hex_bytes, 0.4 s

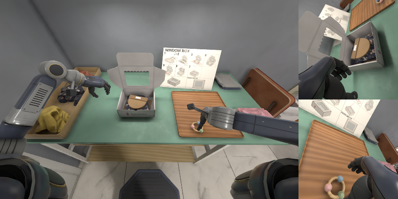R 289 504 283, 0 100 0, 52 0 86, 88, tips 15 -5 125, 21 98 125, 4 98 125, -13 99 122, -28 99 105. L -272 420 410, -9 98 16, -87 0 -49, 43, tips 15 -18 125, 21 -76 126, 4 -76 126, -12 -76 122, -27 -78 110. Base. Head 0 49. Camera 586, 0 75 66, 100 0 0

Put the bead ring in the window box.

7F580396D8008008001558008008008008008008008008008008008008008008008008008008008008008EC800800800800800800800800800800800800800800800800800800800800
